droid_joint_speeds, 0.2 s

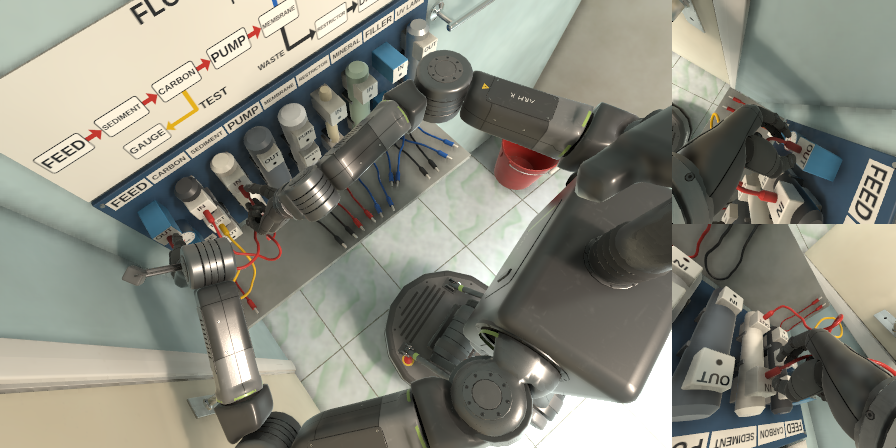R joints 93 -6 -89 78 -128 70 99, 556 171 306, 97 8 -21, -22 37 -90, 25, tips 15 28 125, 24 68 125, 7 68 125, -10 40 65, -21 39 59. L joints 70 54 -55 98 -131 84 -3, 609 345 305, 89 -25 -38, 16 -62 77, 25, tips 15 -27 124, 24 -68 125, 6 -67 125, -10 -40 65, -21 -39 59. Torso joints 379. Base. Camera 150 279 972, 31 -23 -92, -78 -61 -11

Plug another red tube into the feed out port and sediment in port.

[0.00, 0.00, 0.00, 0.00, 0.00, 0.00, 0.00, 0.74, 0.000, 0.000, 0.000, -0.005, -0.010, 0.002, 0.001, -0.013, 0.000, 0.000, 0.000, 0.006, -0.002, 0.000, 0.005, 0.00, 0.00, 0.00, 0.01, 0.00, 0.00, 0.00, 0.74, 0.000, 0.000, 0.000, -0.002, 0.010, -0.003, 0.000, 0.000, 0.000, 0.000, 0.000, 0.000, -0.001, 0.001, 0.005, 0.000, -0.002, 0.000, 0.00]
